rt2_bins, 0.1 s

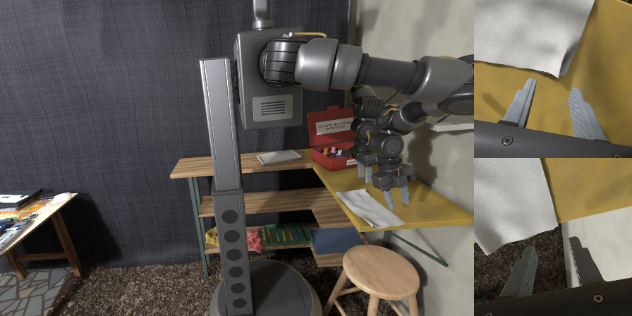R 443 -211 80, 26 -12 -96, 96 7 25, 40. L 441 -5 79, 14 1 -99, -3 100 0, 41. Base. Camera -76 -888 548, 1 93 -36, 100 -4 -8

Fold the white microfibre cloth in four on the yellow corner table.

0 128 130 128 128 129 131 162 127 129 129 128 128 131 160 128 128 128
